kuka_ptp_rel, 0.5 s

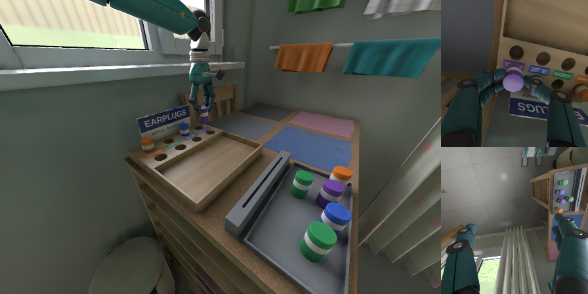R joints 118 74 -70 88 -64 114 137, 428 -270 465, 0 0 -100, 0 100 0, 126, tips 0 -75 146, 12 74 147, -12 74 147. L joints 74 80 -77 75 -82 75 -153, 492 486 116, 0 0 -100, -96 -27 0, 26, tips 0 22 145, 12 -22 146, -12 -21 146. Torso joints 480. Base. Head 46 31. Camera 171 64 278, 59 61 -52, 72 -70 0

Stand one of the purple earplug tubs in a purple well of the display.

R: PTP_REL {A1 0.21, A2 0.09, A3 0.10, A4 0.08, A5 0.05, A6 0.11, A7 0.11}
L: PTP_REL {A1 -1.48, A2 -0.98, A3 -2.56, A4 -6.43, A5 2.49, A6 -3.01, A7 -8.40}
L: GRIP(11.0)
